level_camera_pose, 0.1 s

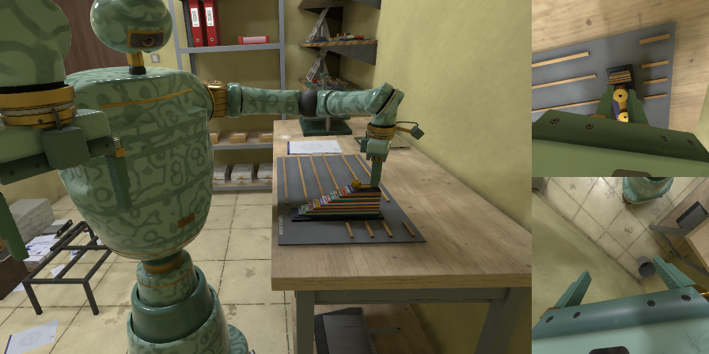R -231 180 312, 0 100 0, 56 0 83, 110. L 280 347 758, 0 100 2, -44 1 -90, 24. Base. Camera 463, -2 40 92, 100 5 0
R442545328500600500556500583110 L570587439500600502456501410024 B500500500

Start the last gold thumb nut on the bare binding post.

L570587439500600501418500442015
